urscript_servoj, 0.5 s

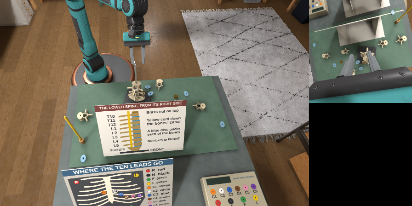R joints -82 -2 83 -16 78 -141, 215 621 381, 32 30 -90, 69 -73 0, 36. Base. Camera 672 1024 989, -45 -29 -84, -60 80 4
servoj([-1.4248, -0.0370, 1.4551, -0.2873, 1.3648, -2.4663])
rq_move(172)
set_base([0.000, 0.000, 0.0000])

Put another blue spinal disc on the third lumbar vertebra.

servoj([-1.4608, -0.0838, 1.5748, -0.2812, 1.2888, -2.4734])
rq_move(126)
set_base([0.000, 0.000, -0.0001])
